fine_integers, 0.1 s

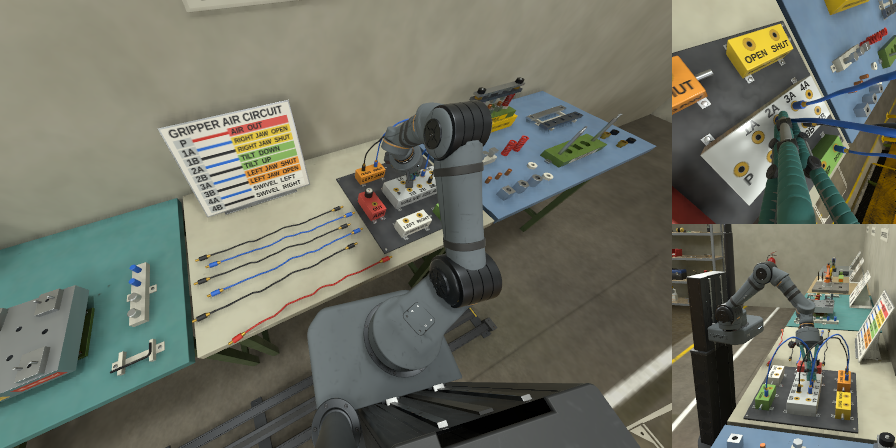R 601 -296 93, 30 -54 -79, 35 -70 62, 11. Base. Head -13 55. Camera 11 152 709, 56 -13 -82, -22 -98 0
60097,-29644,9308,24221,5870,2282,1124,0,0,0,-2206,9607

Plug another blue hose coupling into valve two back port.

60020,-29528,9507,24207,5866,2293,2540,4,15,0,-2206,9607
